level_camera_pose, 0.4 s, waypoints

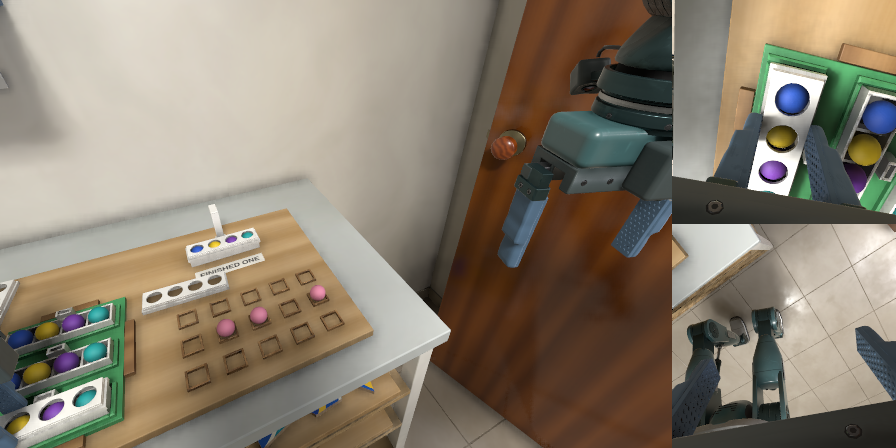R 222 194 235, 0 100 0, 99 0 12, 110. L -369 390 163, -1 100 0, -46 -1 89, 36. Base. Camera 450, 0 58 81, 100 0 0
R555549309500600500599500512110 L408598291499600500454499589036 B500500500

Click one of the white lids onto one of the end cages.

L408603291500600500455500589032
